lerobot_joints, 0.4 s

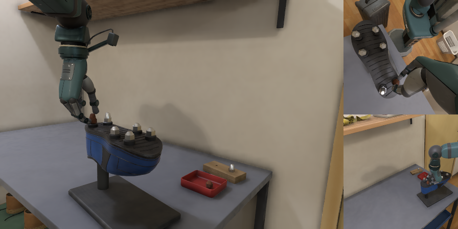R joints -59 15 84 81 -158, 341 421 216, 48 36 -80, -64 -48 -60, 10, tips 16 29 124, 15 64 125, 7 45 65. Torso joints 468. Base. Camera 209 -186 328, 51 84 -17, 86 -51 4
{"j1.pos": -59.3, "j2.pos": 14.8, "j3.pos": 84.2, "j4.pos": 80.9, "j5.pos": -157.8, "grip.pos": 10, "thumb_x.pos": 16.0, "thumb_y.pos": 29.5, "thumb_z.pos": 124.3, "index_x.pos": 15.4, "index_y.pos": 64.0, "index_z.pos": 125.1, "middle_x.pos": 6.5, "middle_y.pos": 44.9, "middle_z.pos": 64.7, "t1.pos": 467.7, "forward.pos": 0.0, "left.pos": 0.0, "turn_left.pos": 0.0}

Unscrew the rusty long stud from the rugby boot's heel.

{"j1.pos": -60.9, "j2.pos": 20.1, "j3.pos": 76.7, "j4.pos": 83.1, "j5.pos": -112.9, "grip.pos": 12, "thumb_x.pos": 16.2, "thumb_y.pos": 28.2, "thumb_z.pos": 124.3, "index_x.pos": 15.4, "index_y.pos": 64.9, "index_z.pos": 125.0, "middle_x.pos": 6.5, "middle_y.pos": 43.9, "middle_z.pos": 70.9, "t1.pos": 467.7, "forward.pos": 0.0, "left.pos": 0.0, "turn_left.pos": 0.0}
